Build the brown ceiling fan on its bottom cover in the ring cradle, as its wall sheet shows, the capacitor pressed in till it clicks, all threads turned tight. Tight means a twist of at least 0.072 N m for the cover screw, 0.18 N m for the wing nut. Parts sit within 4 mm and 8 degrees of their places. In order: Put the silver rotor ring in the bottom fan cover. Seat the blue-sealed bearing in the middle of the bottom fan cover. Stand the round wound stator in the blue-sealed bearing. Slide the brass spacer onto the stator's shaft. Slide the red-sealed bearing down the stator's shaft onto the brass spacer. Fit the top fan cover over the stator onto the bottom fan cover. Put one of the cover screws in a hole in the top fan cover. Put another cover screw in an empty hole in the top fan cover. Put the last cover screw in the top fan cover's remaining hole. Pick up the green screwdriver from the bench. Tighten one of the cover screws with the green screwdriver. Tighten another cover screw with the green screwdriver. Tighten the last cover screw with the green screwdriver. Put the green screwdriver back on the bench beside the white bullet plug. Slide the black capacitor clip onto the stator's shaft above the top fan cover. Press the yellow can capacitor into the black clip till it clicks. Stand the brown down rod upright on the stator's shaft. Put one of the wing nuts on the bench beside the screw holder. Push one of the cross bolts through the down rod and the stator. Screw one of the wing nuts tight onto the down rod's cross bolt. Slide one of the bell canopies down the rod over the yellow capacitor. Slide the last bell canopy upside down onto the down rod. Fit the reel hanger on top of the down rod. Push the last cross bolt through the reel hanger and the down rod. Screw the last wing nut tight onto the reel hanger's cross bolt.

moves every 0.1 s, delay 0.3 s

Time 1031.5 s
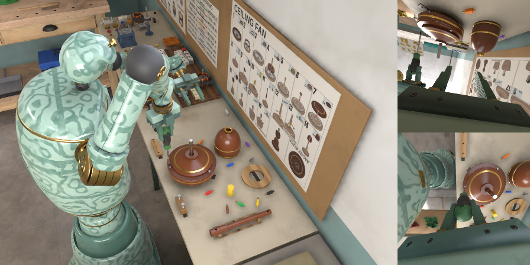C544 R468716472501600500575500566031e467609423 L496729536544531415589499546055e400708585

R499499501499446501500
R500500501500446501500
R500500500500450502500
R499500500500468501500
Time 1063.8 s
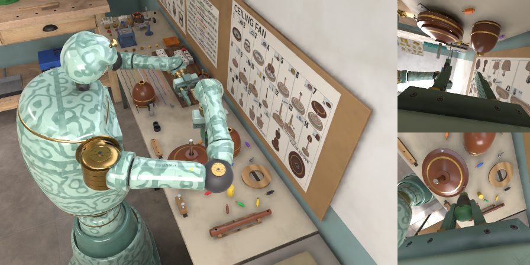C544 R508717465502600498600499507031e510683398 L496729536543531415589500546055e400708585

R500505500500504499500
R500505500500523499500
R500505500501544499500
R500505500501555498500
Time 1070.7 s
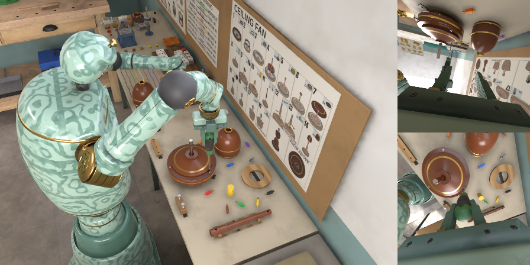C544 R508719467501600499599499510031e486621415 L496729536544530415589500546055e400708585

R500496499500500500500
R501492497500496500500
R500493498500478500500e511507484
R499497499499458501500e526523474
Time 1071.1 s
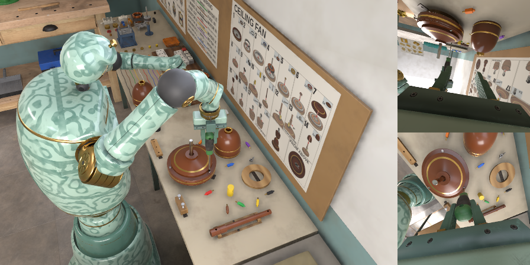C544 R508719467501600499600499509031e485621415 L496729536543531415589500546055e400708585

R500499500499448502500
R501500500500446502500e524528479
R499499501500446502500e523531480
R499500500500446501500
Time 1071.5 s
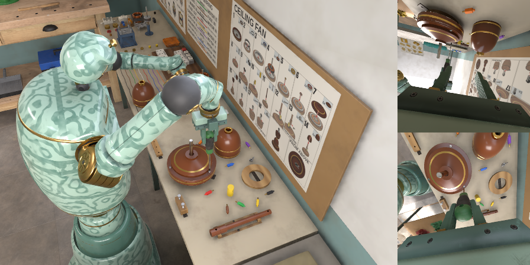C544 R508717466501600499592500539031e490624409 L496729536544531415589499546055e400708585

R500500500500446501500
R500500500500450502500
R500500500499468501500
hold
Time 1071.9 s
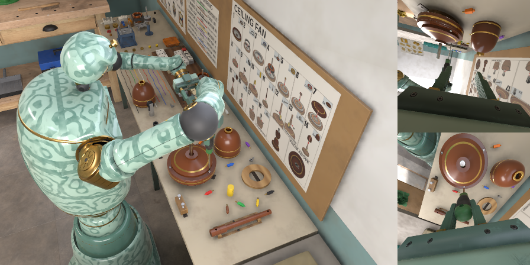C544 R508717466501600499538501592031e499636401 L496729536543531415589500546055e400708585

R499499500500498500500
hold
hold
hold
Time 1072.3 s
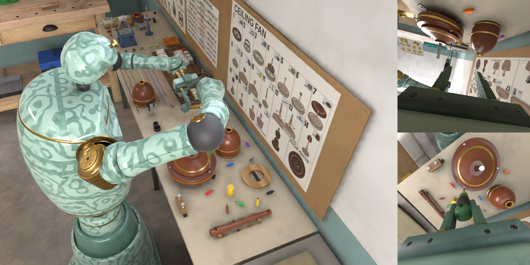C544 R509717466501600499491502600031e502642399 L496729536543531415589500546055e400708585

R499502500
R498506501
R498508500
R499506500
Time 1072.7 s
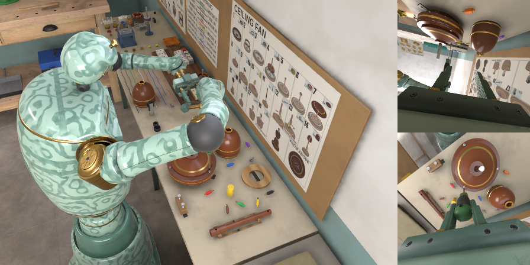C544 R508717466501600499491501600031e502642398 L496729536543531415589500546055e400708585

R500506500500512500500
R500505500500533499500
R499504499501549499500
R499503499501555499500
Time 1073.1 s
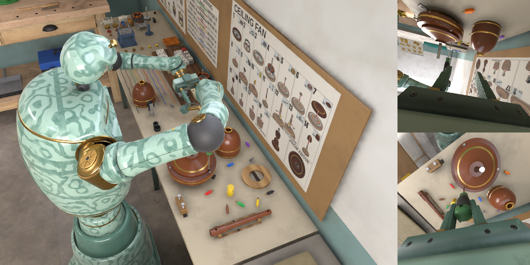C544 R508718467501600499492501600031e503643399 L496729536544531415589499546055e400708585

R498502499501556499500
R499503500500557499500
R500499500499482501500 L500500500
R500499500499459501500
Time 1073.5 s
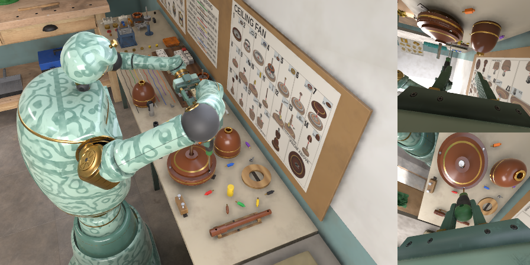C544 R508719467501600499557500582031e499636402 L496729536543531415589500546055e400708585

hold
R500500499
hold
R500500500500503500500
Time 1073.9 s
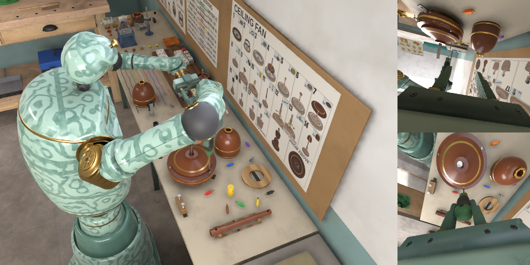C544 R508719467501600499552501585031e499636402 L496729536543531415589500546055e400708585

R500502500500509500500
R500503499500514500500
R500503499500517499500
R500503499500515499500
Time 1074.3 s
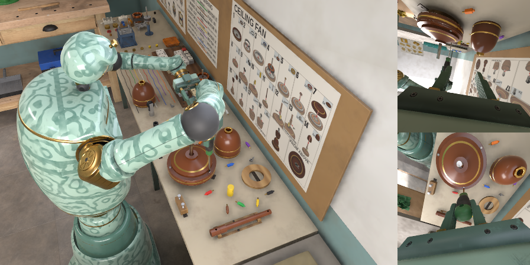C544 R508719467501600499555500584031e499636402 L496729536543531415589500546055e400708585

R500504499
R500504499500503500500
hold
hold
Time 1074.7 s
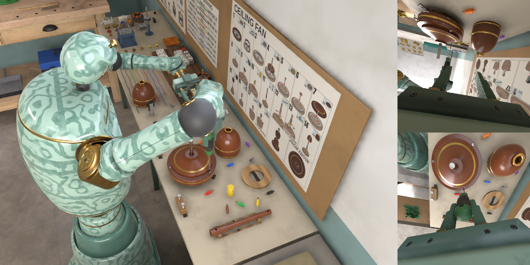C544 R508719467501600499570500571031e498634403 L496729536544531415589500546055e400708585

R500492499 L495492495500500500505
R500479500500499500500 L488484489
R499462503500488500500 L480475482
R495458506501474500500 L475470478
R494469509501460501500 L475468477
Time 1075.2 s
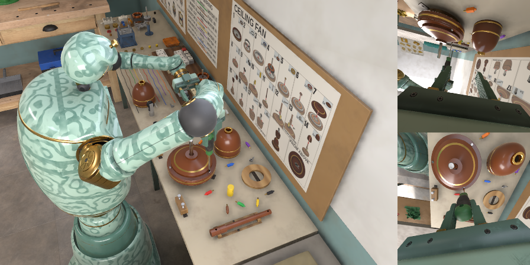C544 R508718467501600499570500571031e498634403 L495727535544531415589500546060e399708585

R494484512501451502500 L477470479
R493495513501446502500 L481476482
R492498513502445501500 L485481486
R492499513503445500500 L489486490
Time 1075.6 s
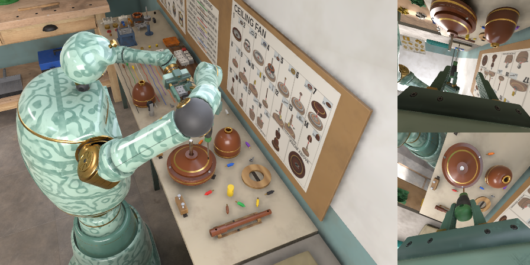C544 R506703470501600501525499597031e497633400 L484714525544531416589499546060e390700589

R492500513503445500500 L492489493
R492500513503445500500 L495494496
R492500513503445500500
R492500513503445499500
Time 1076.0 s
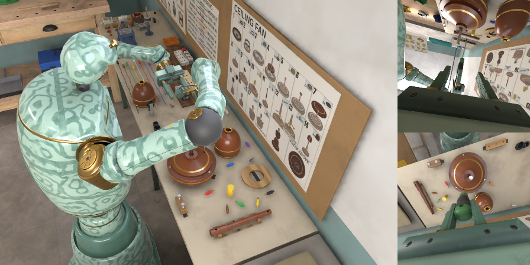C544 R504702475499600504457496590031e501640401 L480708521544531416589500546060e387697590

R492500513504445498500
R492499513504445497500
R492499513504445497500
R492499513504445497500
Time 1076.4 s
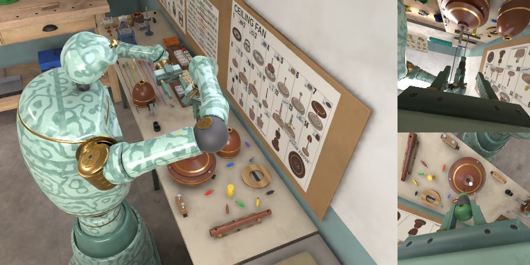C544 R501703480497600507405495532031e506649405 L479707520544531415589500546060e387696590

R492500513505445497500
R492500513505445496500
R492499513506445495500
R492499513506445495500e501529515
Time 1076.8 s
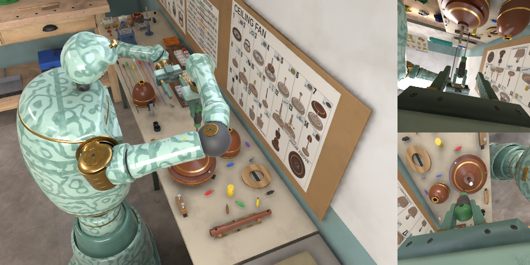C544 R498702486495599510411500455031e508659410 L479707520544531415589500546060e387696590

R492499512506446495500e499528518
R492500513506446494500e497526519
R492499513506446493500e496524518
R492499513506446493500e494525520
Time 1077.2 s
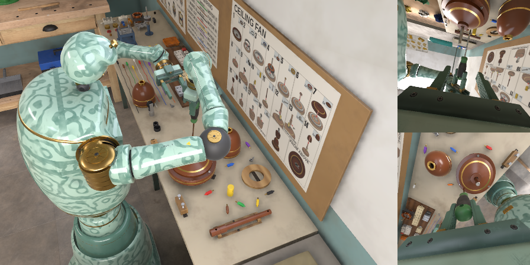C544 R495702491493599513470510405031e509669416 L479707520544531415589500546060e387696590

R492499512507446493500e495517515
R492499512507446493500e495510513 L500499500
R492499512507446492500e496506511
R492500513508445491500e495507512
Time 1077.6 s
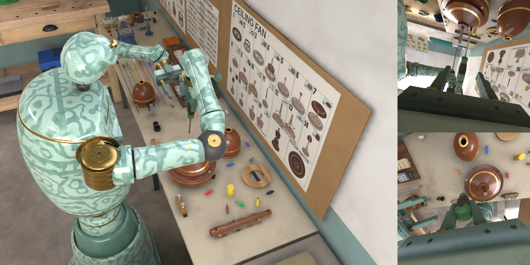C544 R492702496492598516547518413031e507680424 L479707520544531415589500546060e387696590

R493500513508446491500e495508511
R493500511507450492500e495507510
R494501510507456492500e495508510
R495503508506465494500e496507507
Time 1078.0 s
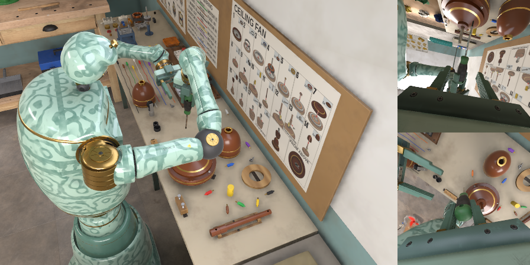C544 R489702503490598519598513484031e505684431 L479707520544531415589500546060e387696590

R495505506504474495500e497508505
R497508503503483497500e497510503
R498509502502489498500
R499506501
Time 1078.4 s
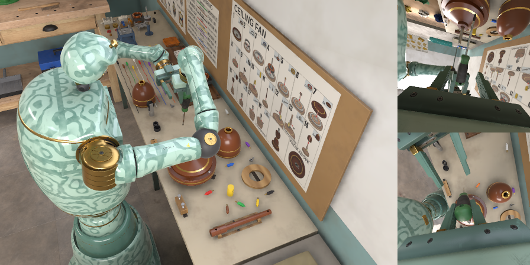C544 R487704506489597521594504532031e503686433 L479707520544531415589500546060e387696590

hold
R499500499500500500500
hold
hold
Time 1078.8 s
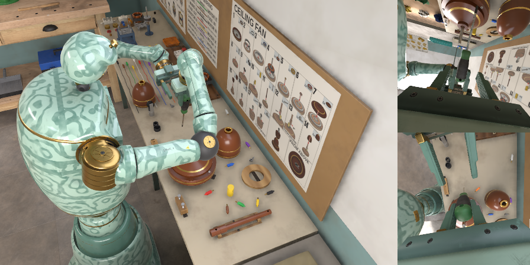C544 R486707507488597522589501545031e502690434 L479707520544531415589500546060e387696590

hold
R500499500
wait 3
L504503490
L509506481500500499500
L511507476e519510497
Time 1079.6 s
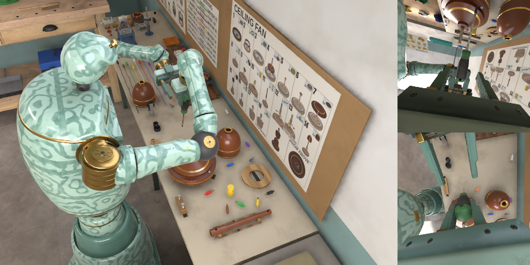C544 R486707507488597521589501545031e502690434 L479707520544531415589500546060e387696590

L511507477e519508497
L509506481500500500500
L506505485
L504503489
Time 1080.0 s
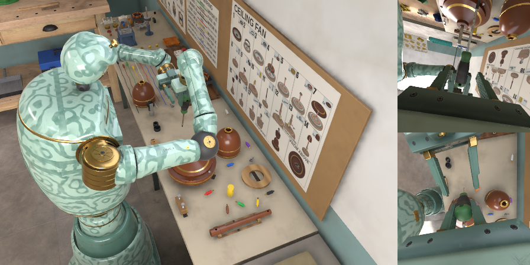C544 R486707507488597521589501545031e502690434 L482709514544530415589499545060e392700589

L503502492
L502501496
hold
hold
